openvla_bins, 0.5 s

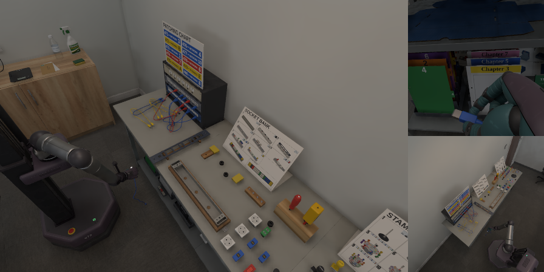R -527 253 1609, -29 9 95, 91 -27 31, 3, tips 17 33 125, 16 57 126, 7 45 65, -10 43 57, -21 41 52. Base. Camera 1842, 2 -71 -70

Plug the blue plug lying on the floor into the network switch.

129 100 101 128 128 128 0 128 128 128 128 128 128 128 128 128 128 128 128 128 128 128 128 128 128
